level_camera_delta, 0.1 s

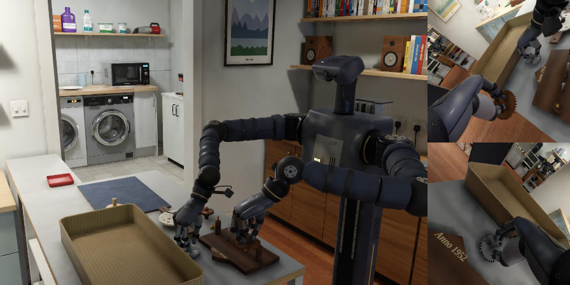R -68 626 1134, 0 100 0, -67 0 -74, 22, tips 15 27 124, 24 63 125, 6 66 125, -10 42 59, -22 41 54. L 97 513 966, 0 100 0, 100 0 2, 6, tips 15 -35 124, 24 -55 126, 6 -56 125, -10 -43 56, -22 -42 51. Base. Camera 666, 0 25 97, 100 -1 0

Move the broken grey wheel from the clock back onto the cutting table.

R499477501500500500519t500491500i500511500m500510500r500501503l501498502 L500500500500500500494t502491497i499505498m500503499r500500501l501500500
